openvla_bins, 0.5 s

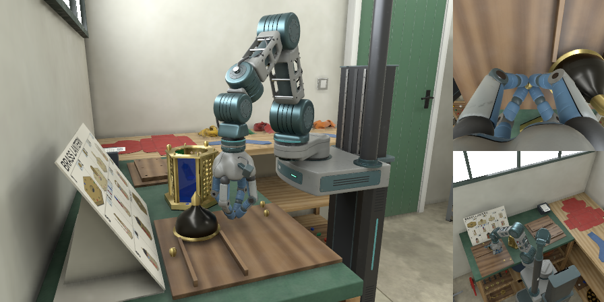R 19 152 816, 1 97 24, -89 -10 44, 9, tips 0 -14 155, 14 0 156, 0 14 157, -14 0 156. Base. Camera 394, -1 -97 -24

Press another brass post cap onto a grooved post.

104 47 151 128 128 128 0 128 128 128 128 128 128 128 128 128 128 128 128 128 128 128
